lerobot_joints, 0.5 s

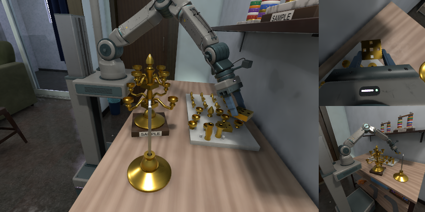R joints 5 51 -35 86 50 20 -23, 679 -351 179, 44 -37 -82, -65 -76 -1, 58. Torso joints 576. Base. Camera 439 -885 439, -9 89 -45, 99 12 3
{"j1.pos": 5.2, "j2.pos": 50.9, "j3.pos": -35.0, "j4.pos": 85.6, "j5.pos": 50.0, "j6.pos": 20.2, "j7.pos": -23.2, "grip.pos": 52, "t1.pos": 576.2, "forward.pos": 0.0, "left.pos": 0.0, "turn_left.pos": 0.0}

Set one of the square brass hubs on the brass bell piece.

{"j1.pos": 38.2, "j2.pos": 35.6, "j3.pos": -9.1, "j4.pos": 90.2, "j5.pos": 48.5, "j6.pos": 34.1, "j7.pos": -71.4, "grip.pos": 43, "t1.pos": 576.3, "forward.pos": 0.0, "left.pos": 0.0, "turn_left.pos": 0.0}
